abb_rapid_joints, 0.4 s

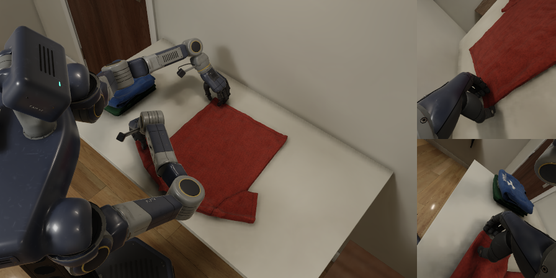R joints -35 65 -80 63 75 -52 -20, 209 327 816, 0 0 -100, -37 93 0, 39, tips 15 20 124, 21 74 125, 4 74 125, -12 74 122, -27 76 109. L joints 66 65 -68 46 94 -75 -81, 527 483 816, 6 4 -100, -64 77 -1, 33, tips 15 -22 124, 21 -70 125, 4 -71 125, -12 -71 122, -28 -73 110. Torso joints 536. Base. Camera 269 -593 1897, 14 63 -77, 98 -21 0
T_ROB_R: MoveAbsJ [-35.0,65.3,-79.7,62.8,75.1,-51.9,-19.9], vmax, fine, tool0;
T_ROB_R: g_MoveTo 38.9;
T_ROB_R: Set_thumb [14.6,20.2,124.4];
T_ROB_R: Set_index [20.9,74.1,125.5];
T_ROB_R: Set_middle [4.0,74.2,125.4];
T_ROB_R: Set_ring [-12.3,74.3,121.8];
T_ROB_R: Set_little [-27.4,76.4,109.2];
T_ROB_L: MoveAbsJ [66.2,65.5,-68.1,46.4,93.7,-75.4,-81.2], vmax, fine, tool0;
T_ROB_L: g_MoveTo 33.1;
T_ROB_L: Set_thumb [15.4,-22.4,124.1];
T_ROB_L: Set_index [20.6,-70.3,125.2];
T_ROB_L: Set_middle [3.7,-70.6,125.0];
T_ROB_L: Set_ring [-12.3,-71.3,121.7];
T_ROB_L: Set_little [-27.6,-72.9,109.6];
Set_torso [536.5];
Set_base [0.0,0.0,0.0];

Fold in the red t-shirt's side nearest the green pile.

T_ROB_R: MoveAbsJ [-34.4,64.8,-79.8,63.2,75.0,-51.8,-20.2], vmax, fine, tool0;
T_ROB_R: g_MoveTo 28.2;
T_ROB_R: Set_thumb [14.7,25.6,124.5];
T_ROB_R: Set_index [20.9,69.1,125.5];
T_ROB_R: Set_middle [4.0,68.2,125.4];
T_ROB_R: Set_ring [-12.3,69.3,121.8];
T_ROB_R: Set_little [-27.4,71.4,109.2];
T_ROB_L: MoveAbsJ [65.8,65.3,-68.3,46.0,93.4,-75.2,-81.1], vmax, fine, tool0;
T_ROB_L: g_MoveTo 24.0;
T_ROB_L: Set_thumb [15.4,-26.4,124.1];
T_ROB_L: Set_index [20.6,-66.3,125.2];
T_ROB_L: Set_middle [3.7,-65.6,125.0];
T_ROB_L: Set_ring [-12.4,-66.3,121.7];
T_ROB_L: Set_little [-27.7,-67.2,109.7];
